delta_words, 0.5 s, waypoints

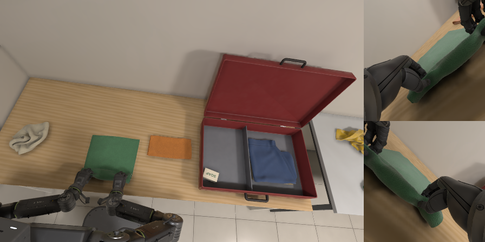R -221 1153 197, 0 93 36, -2 -36 93, 7, tips 14 31 103, 17 51 106, 3 51 105, -11 47 103, -23 46 92. L -382 1154 208, 7 93 35, -16 36 -92, 4, tips 14 -34 103, 15 -51 106, 3 -50 105, -11 -47 103, -23 -46 92. Base. Camera 1965, 11 89 45, 99 -12 0

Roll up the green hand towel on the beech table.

R right 1 up 9 away 11 tipnear 7 close 7t503529485i500481492m500489495r501496499l500499500 L up 9 away 11 tipnear 7 tipleft 1 close 4t503475487i501518493m500510495r501503499l500501500 B500500500
